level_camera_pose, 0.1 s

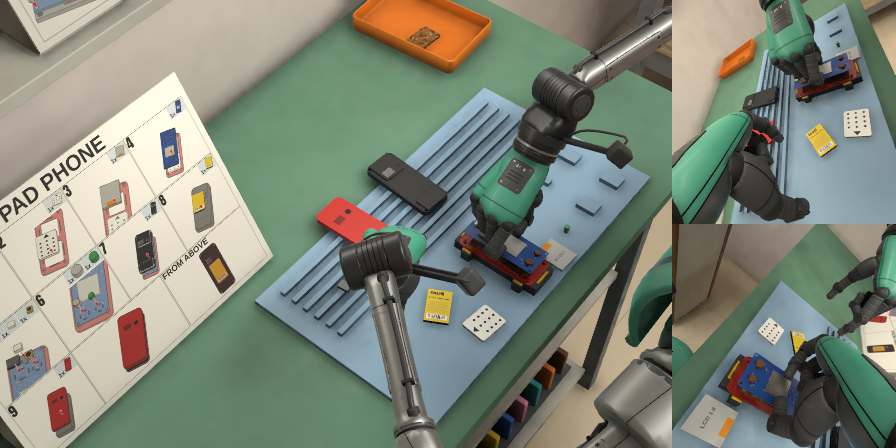R 225 1133 882, 0 100 0, -65 0 -76, 13, tips 17 27 107, 17 65 108, 6 44 65, -10 41 58, -21 40 53. L 78 1091 773, 0 100 0, -26 0 -96, 52, tips 15 -1 124, 15 -92 125, 7 -44 74, -10 -40 66, -21 -39 60. Base. Camera 1180, -1 78 63, 100 1 0
R556783471500600500435500424013t500500500i500500500m500500500r500500500l500500500 L520773443500600500474500404052t500500500i500500500m500500500r500500500l500500500 B500500500

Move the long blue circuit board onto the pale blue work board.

R556783471500600500435500424000t500505498i501494498m500500499r500500499 Lm500500499
